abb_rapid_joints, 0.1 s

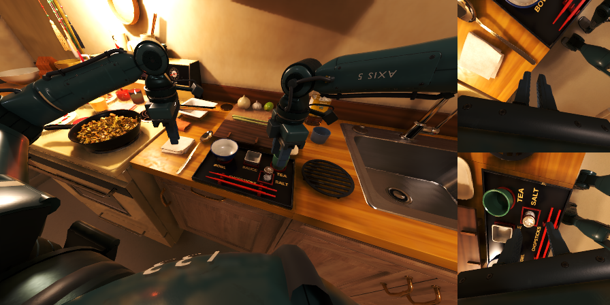R joints 119 9 -115 87 -60 73 132, 456 6 121, 1 0 -100, -91 -42 -1, 42. L joints 92 66 -74 113 97 -106 -17, 398 306 147, 0 1 -100, -91 -42 0, 13. Torso joints 403. Base. Head 20 42. Camera 108 29 422, 70 25 -67, 34 -94 0
T_ROB_R: MoveAbsJ [118.6,8.6,-115.1,86.7,-59.6,73.3,132.4], vmax, fine, tool0;
T_ROB_R: g_MoveTo 41.9;
T_ROB_L: MoveAbsJ [91.6,66.4,-74.1,113.4,97.5,-106.0,-16.9], vmax, fine, tool0;
T_ROB_L: g_MoveTo 12.6;
Set_torso [402.5];
Set_base [0.0,0.0,0.0];
Set_head [20.1,42.1];

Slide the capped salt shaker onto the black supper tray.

T_ROB_R: MoveAbsJ [122.9,16.0,-114.7,95.3,-59.0,74.6,133.1], vmax, fine, tool0;
